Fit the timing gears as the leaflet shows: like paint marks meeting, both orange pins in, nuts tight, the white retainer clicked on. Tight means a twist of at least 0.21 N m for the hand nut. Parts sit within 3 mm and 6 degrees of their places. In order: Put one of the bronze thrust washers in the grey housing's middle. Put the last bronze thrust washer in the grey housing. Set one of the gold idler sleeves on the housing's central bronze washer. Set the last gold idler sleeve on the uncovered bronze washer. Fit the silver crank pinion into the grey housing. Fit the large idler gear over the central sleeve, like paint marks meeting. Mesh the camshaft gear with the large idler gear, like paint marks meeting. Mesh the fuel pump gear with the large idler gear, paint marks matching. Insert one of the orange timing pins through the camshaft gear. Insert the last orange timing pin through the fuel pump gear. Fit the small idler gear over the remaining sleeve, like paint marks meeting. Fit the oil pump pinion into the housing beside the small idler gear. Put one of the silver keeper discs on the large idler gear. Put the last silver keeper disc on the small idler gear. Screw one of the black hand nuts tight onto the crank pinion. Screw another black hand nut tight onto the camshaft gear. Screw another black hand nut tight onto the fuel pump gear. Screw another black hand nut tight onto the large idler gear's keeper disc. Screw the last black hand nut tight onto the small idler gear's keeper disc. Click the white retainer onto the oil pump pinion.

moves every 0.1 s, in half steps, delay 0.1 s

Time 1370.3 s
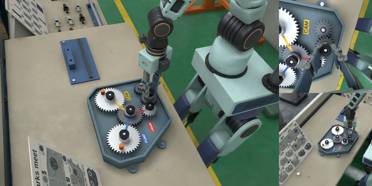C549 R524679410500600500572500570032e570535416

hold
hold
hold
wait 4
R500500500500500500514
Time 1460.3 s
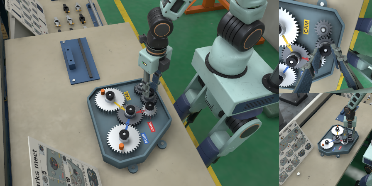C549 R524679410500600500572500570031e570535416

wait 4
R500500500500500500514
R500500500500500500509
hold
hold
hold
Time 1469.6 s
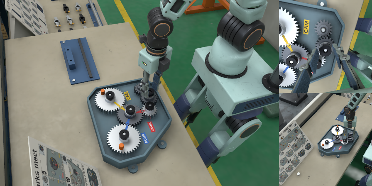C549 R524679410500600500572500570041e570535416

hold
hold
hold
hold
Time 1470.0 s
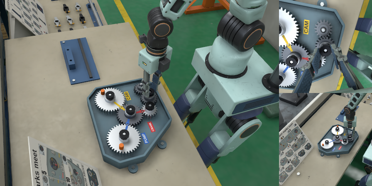C549 R524679410500600500572500570032e570535416

hold
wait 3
R500500500500500500514
R500500500500500500509
hold
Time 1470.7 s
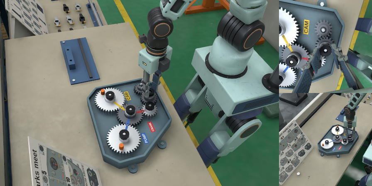C549 R524679410500600500572500570038e570535416

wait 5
R500500500500500500478
hold
hold
hold
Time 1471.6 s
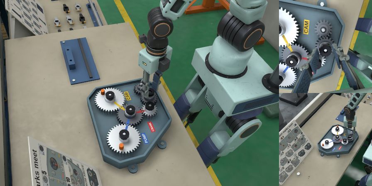C549 R524679410500600500572500570035e570535416

hold
hold
hold
hold
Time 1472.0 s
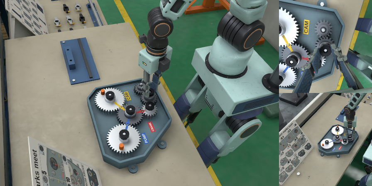C549 R524679410500600500572500570031e570535416

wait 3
R500500500500500500515
R500500500500500500509
hold
hold
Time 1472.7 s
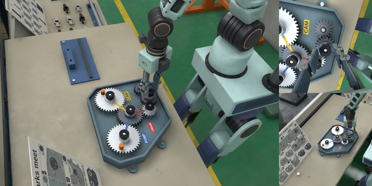C549 R524679410500600500572500570040e570535416

hold
hold
hold
hold
R500500500500500500478
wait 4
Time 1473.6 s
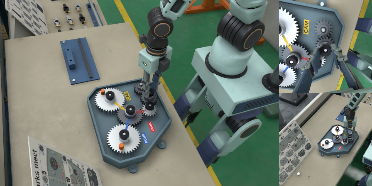C549 R524679410500600500572500570032e570535417

hold
hold
hold
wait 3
R500500500500500500514
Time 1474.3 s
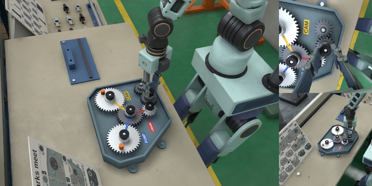C549 R524679410500600500572500570031e570535416

R500500500500500500509
hold
hold
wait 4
R500500500500500500478
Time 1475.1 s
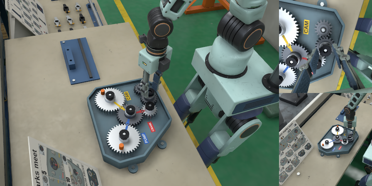C549 R524679410500600500572500570041e570535416

hold
hold
hold
hold
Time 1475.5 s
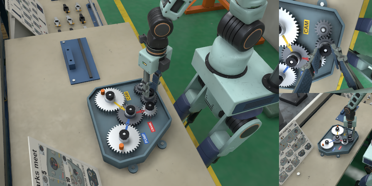C549 R524679410500600500572500570032e570535416

hold
hold
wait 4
R500500500500500500514
R500500500500500500509
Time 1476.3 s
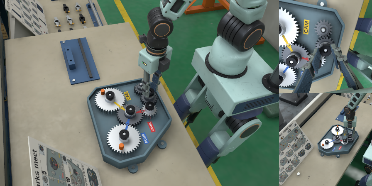C549 R524679410500600500572500570031e570535416

hold
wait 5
R500500500500500500478
hold
hold
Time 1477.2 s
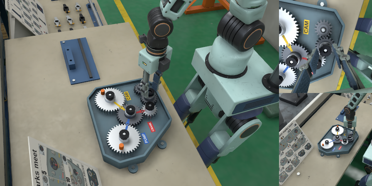C549 R524679410500600500572500570040e570535416

hold
hold
hold
hold
